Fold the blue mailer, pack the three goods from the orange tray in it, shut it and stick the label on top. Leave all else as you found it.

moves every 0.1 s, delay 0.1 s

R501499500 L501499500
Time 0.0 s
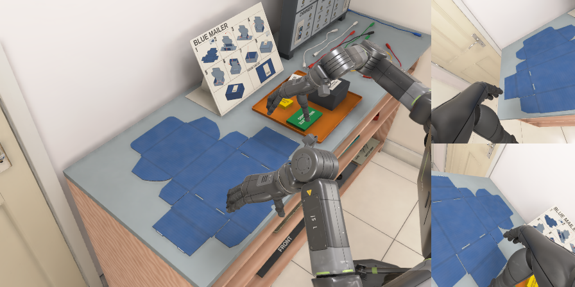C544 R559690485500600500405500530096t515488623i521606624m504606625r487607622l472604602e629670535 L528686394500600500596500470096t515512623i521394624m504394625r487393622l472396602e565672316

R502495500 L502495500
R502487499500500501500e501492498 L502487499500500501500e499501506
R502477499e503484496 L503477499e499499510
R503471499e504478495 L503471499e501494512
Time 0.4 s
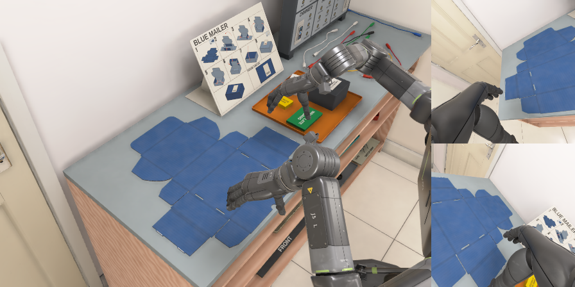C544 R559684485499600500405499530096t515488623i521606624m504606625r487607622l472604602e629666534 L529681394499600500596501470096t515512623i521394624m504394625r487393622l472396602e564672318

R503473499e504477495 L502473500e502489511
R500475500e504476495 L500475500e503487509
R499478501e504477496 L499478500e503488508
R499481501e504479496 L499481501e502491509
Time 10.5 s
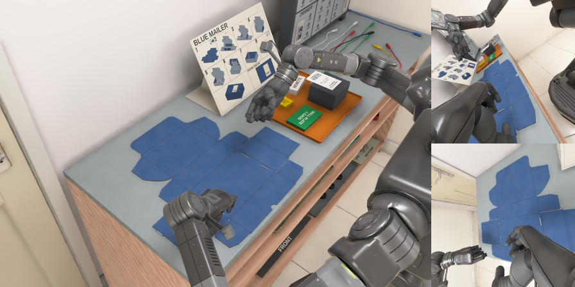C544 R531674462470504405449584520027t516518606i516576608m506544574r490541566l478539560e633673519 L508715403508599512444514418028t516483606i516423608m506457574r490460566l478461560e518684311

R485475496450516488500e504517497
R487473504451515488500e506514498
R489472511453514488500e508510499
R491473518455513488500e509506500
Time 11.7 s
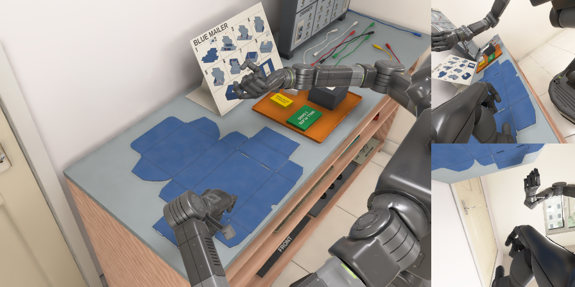C544 R517657490412457520466526409027t516518606i516576608m506544574r490541566l478539560e643677520 L508715403508599512444514418028t516483606i516423608m506457574r490460566l478461560e518684311

R504531521466510477500
R508538516468510475500e510497501
R512542511469509474500e510497501
R516544504470507473500e510497501
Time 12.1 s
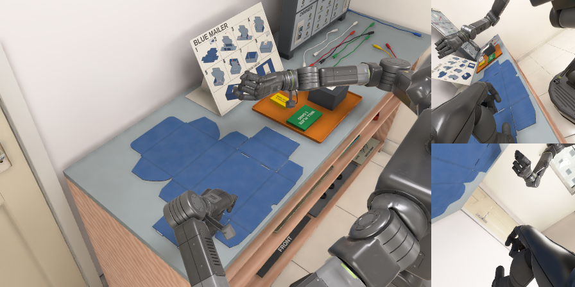C544 R519674499409504542458497410027t516518606i516576608m506544574r490541566l478539560e647676520 L508714403508599512444514418028t516483606i516423608m506457574r490460566l478461560e518684311

R520545499471506473500e510496502
R524543493473505473500e508496501
R527541488475505473500
R530536484476504474500
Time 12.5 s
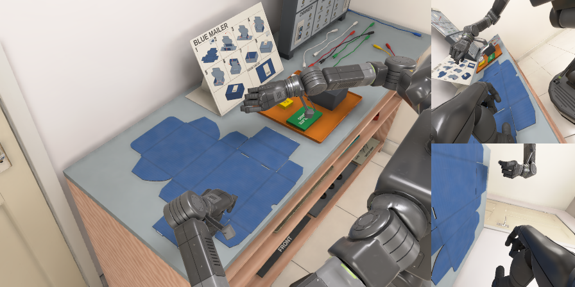C544 R527692497422548540447483417027t516518606i516576608m506544574r490541566l478539560e650675521 L508714403508599512444514418028t516483606i516423608m506457574r490460566l478461560e518684311

R532533482478502475500
R534528480480501475500
R534523478481501476500
R533519478483501478500
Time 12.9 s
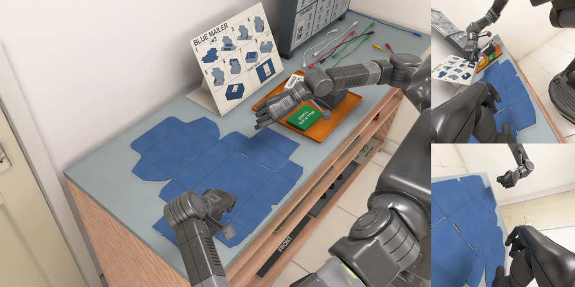C544 R543708488450584519437480425027t516518606i516576608m506544574r490541566l478539560e655672521 L508714403508599512444514418028t516483606i516423608m506457574r490460566l478461560e518684311

R532514479485500480500
R531510480487499482500
R528507483488499484500
R524505485490499486500
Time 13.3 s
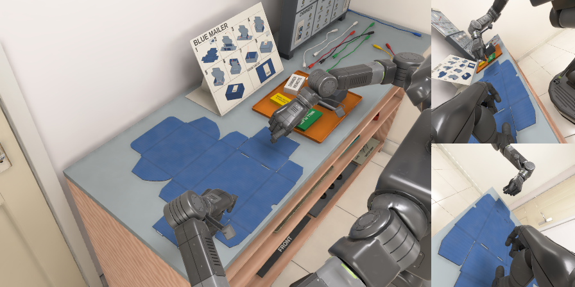C544 R557713479474597502432483429027t516518606i516576608m506544574r490541566l478539560e657672521 L508714403508599512444514418028t516483606i516423608m506457574r490460566l478461560e518684311

R521503487492499488500
R517501489493499491500e501496500
R513500492495499493500
R509499495497499495500
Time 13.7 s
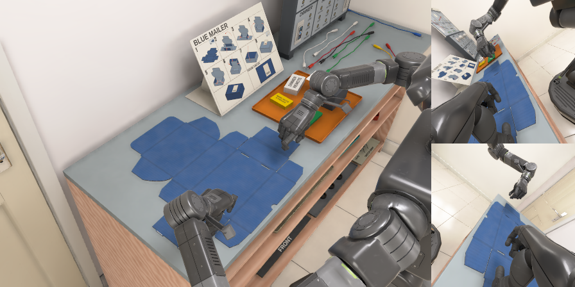C544 R564715474488599492431486429027t516518606i516576608m506544574r490541566l478539560e658671521 L508714403508599512444514418028t516483606i516423608m506457574r490460566l478461560e518684311

R505500497
hold
hold
hold
R500512500 L501512500
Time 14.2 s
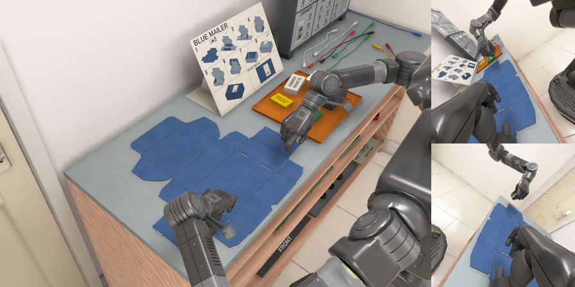C544 R565715473490599490431486429027t516518606i516576608m506544574r490541566l478539560e658671521 L508714403508599512444514418028t516483606i516423608m506457574r490460566l478461560e518684311

R500526500 L501526500
R500533500 L501533500
R500531501 L500532500
R500525500 L500525500
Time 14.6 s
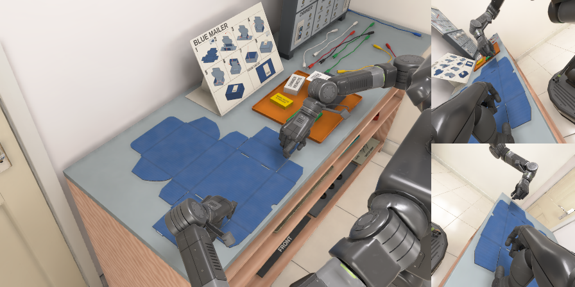C544 R565725473490599490431486429027t516518606i516576608m506544574r490541566l478539560e658676520 L508725403508599512444514418028t516483606i516423608m506457574r490460566l478461560e520688310

R501519500 L501519500
R501513500 L501513500
R501510500 L501509500
R501507500 L501506500
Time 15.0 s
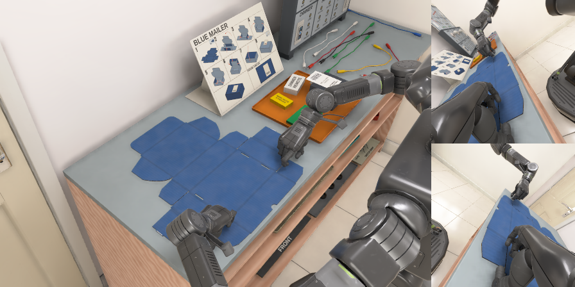C544 R565733473490599490431486429027t516518606i516576608m506544574r490541566l478539560e658679519 L508733403508599512444514418028t516483606i516423608m506457574r490460566l478461560e521690311

R501504500e499500500 L501504500
Re499498501 L501502500
hold
hold
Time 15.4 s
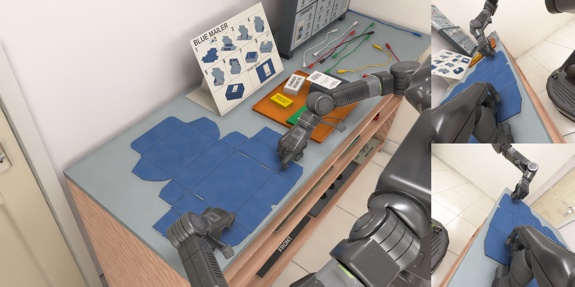C544 R565735473490599490431486429027t516518606i516576608m506544574r490541566l478539560e658679520 L509735404508599512444514418028t516483606i516423608m506457574r490460566l478461560e521691311

hold
R500501500 L500500499
R500502500 L500502499
R501502500499500500500
hold
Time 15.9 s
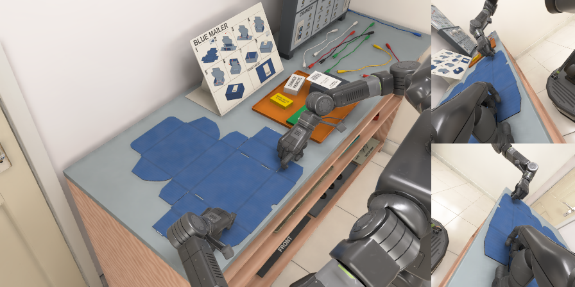C544 R565735473490599490431486429027t516518606i516576608m506544574r490541566l478539560e658679520 L508735403508599512444514418027t516482606i516423608m506457574r490460566l478461560e521691311

Lt501501500
hold
Rt501499501
R499502499500500500500 L502501503
R496501497t501498501 L504501506
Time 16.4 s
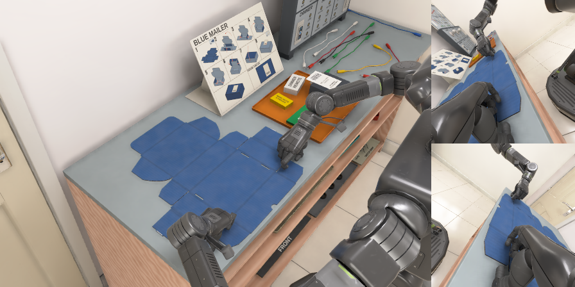C544 R565735473490599490431486429027t516518606i516576608m506544574r490541566l478539560e658679520 L508735403508599512444514418027t516482606i516423608m506457574r490460566l478461560e521691311

R494501495 L505500509
R494501493 L505500508
R496499494 L505498506
R498496496 L504495504
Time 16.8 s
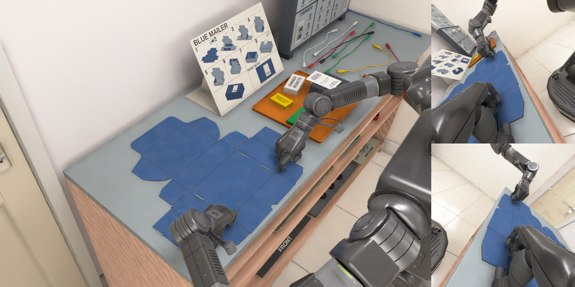C544 R563734471491599490431487429029t516516607i516576608m506544574r490541566l478539560e655679520 L510734406508599511444514418029t516483607i516423608m506457574r490460566l478461560e521692313

R498491496t500501499 L504490504
R498486496t500503499 L504485504
R496481493t500504498 L506481506
R493477490 L509477509t500497499
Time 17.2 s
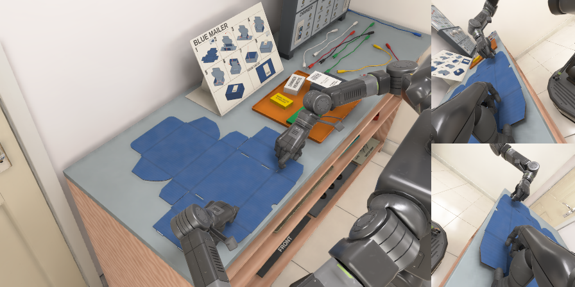C544 R562730471491599490431487429031t517514608i516576608m506544574r490541566l478539560e654678520 L511730407508599511444514418031t517486608i516423608m506457574r490460566l478461560e520691313

R490476486t499505497 L512476513
R486477481t499506497 L516478517t500495498e492498513
R482482476t499507497 L520483522t499494498
R478489473e469497499 L522489526t500494498
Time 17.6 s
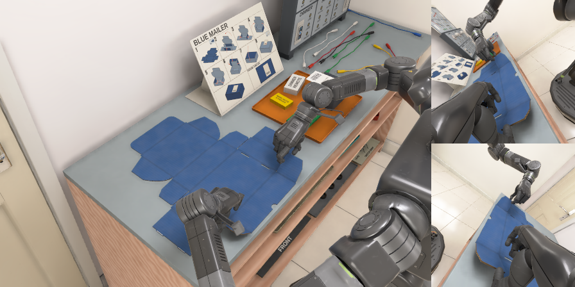C544 R558719465490599491430487429028t516517606i516576608m506544574r490541566l478539560e648675521 L515719412506599511445513418029t516484607i516423608m506457574r490460566l478461560e517689317

R477499473 L523498527t500495498
R479506476 L520506525
R482511480t500497501 L517511522t501501501
R485513483t500494502 L515513519t501505502
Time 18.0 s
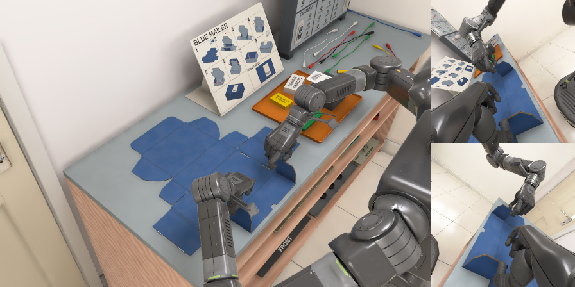C544 R550718455491599491431487429021t516524604i516576608m506544574r490541566l478539560e636675519 L523718422507599511444513418020t516475604i516423608m506457574r490460566l478461560e515693325

R488516487t500494502 L512518515t500507502
R494520491t501496501 L508520509t500504501
R499525495t501496501 L505525503t500503501
R501525499 L502524500t500503501
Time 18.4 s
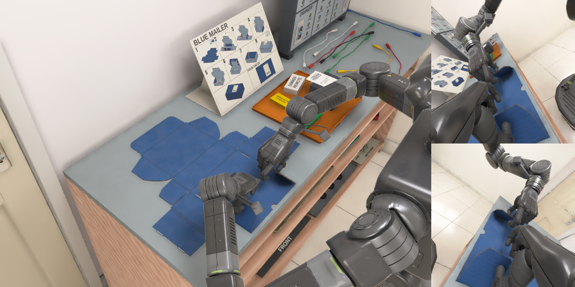C544 R547727451491599490431486429028t516517606i516576608m506544574r490541566l478539560e631680517 L526726427508599512444514418028t516483606i516423608m506456574r490460566l478461560e516698328

R501520501t500499500 L500521498t500501500
R501513500 L500513499
R501506500t500501500 L501506500t500499500
L501502500
